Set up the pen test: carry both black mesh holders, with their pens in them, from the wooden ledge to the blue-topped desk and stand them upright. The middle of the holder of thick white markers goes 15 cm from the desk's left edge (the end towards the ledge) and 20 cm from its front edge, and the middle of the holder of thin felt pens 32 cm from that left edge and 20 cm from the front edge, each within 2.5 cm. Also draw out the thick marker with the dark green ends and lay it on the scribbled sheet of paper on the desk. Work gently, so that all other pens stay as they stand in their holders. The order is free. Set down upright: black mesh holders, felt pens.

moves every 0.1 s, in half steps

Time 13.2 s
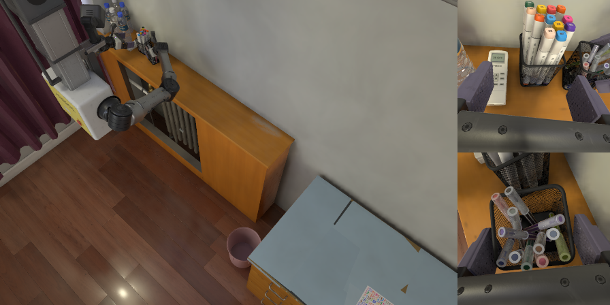C558 R384900685458570558581499559088e422868579 L347886698571537560565500424094e255905627

hold
hold
hold
hold
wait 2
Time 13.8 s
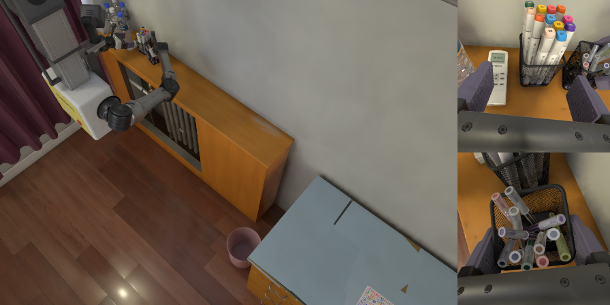C558 R384900685458570558581499559079e422868579 L347886698571537560565500424094e255905627

R500498500
R500496500
R500492497
R501490496
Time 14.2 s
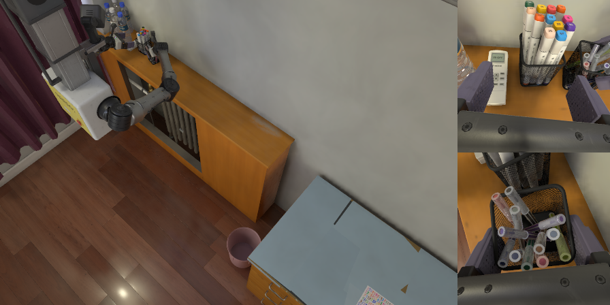C558 R384899685458570558581499559079e422867579 L347886698571537560565500424094e255905627

R504492493
R505494491
R507494490
R507494490
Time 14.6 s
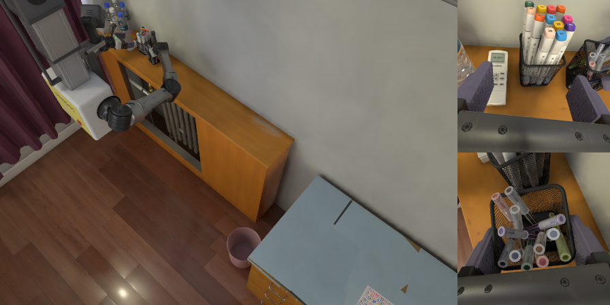C558 R385898683458570558581499558079e424867577 L347886698571537560565500424094e255905627

R505496491
R505498491
R505498489
R504498490
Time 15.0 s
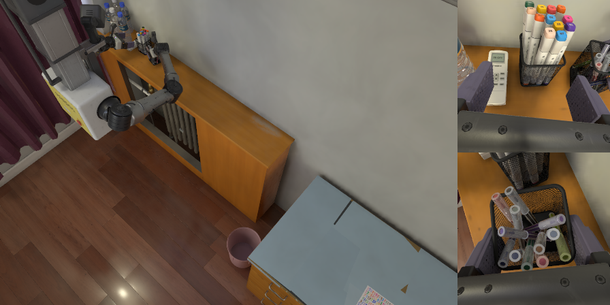C558 R386897681458570558581499558079e427868575 L347886698571537560565500424094e255905628

R504500493
hold
R501498499
R501498499
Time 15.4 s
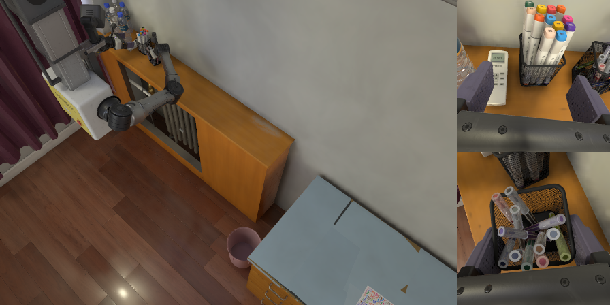C558 R387897680458570558581499559079e428868574 L347886698571537560565500424094e255905628

hold
hold
hold
L504506498501496499500
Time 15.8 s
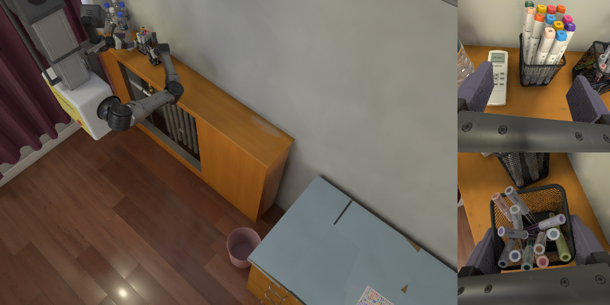C558 R387897680458570558581499559079e428868574 L347886698571537560565500424094e255905627

L511514497504490496500
L527526495508484488500
L537532499514480486500
L541532509512480487500e627570413
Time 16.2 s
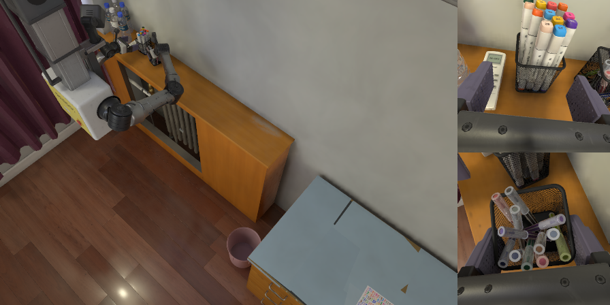C558 R387897680458570558581500559079e428868574 L352892697565527571574500432094e265914619

L542526520511484491500e674566401
L543524524507488493500e683542412
L540518530504492496500e635512454
L535512536e583496494
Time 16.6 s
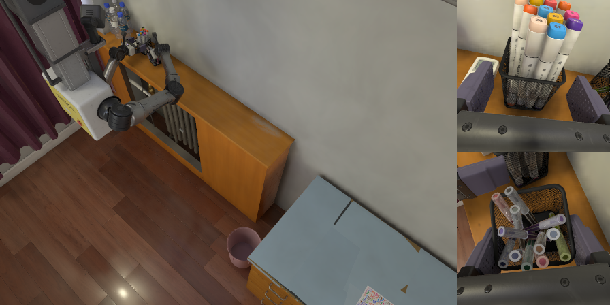C558 R388897680459570558581499558079e428868574 L361896703561521577578499438094e297923603

L524504536e546492513
L519502526e529494516
L515502517
L509502511
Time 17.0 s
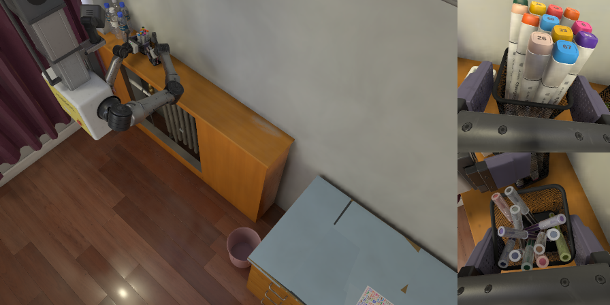C558 R387897680458570558581499559079e428868574 L365897708561521577579499438094e305922606

L504498507
hold
hold
L499502499500500500479
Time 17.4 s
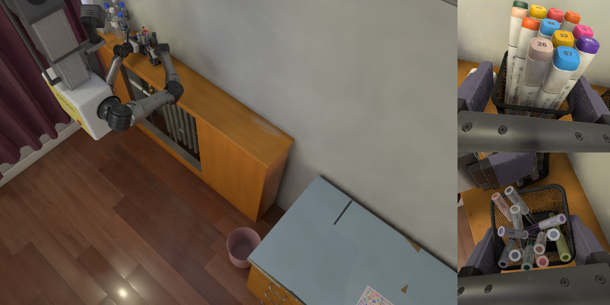C558 R387897680458570558581499559079e428868574 L365896709561521577579500438094e305921607

hold
L500500500
hold
hold
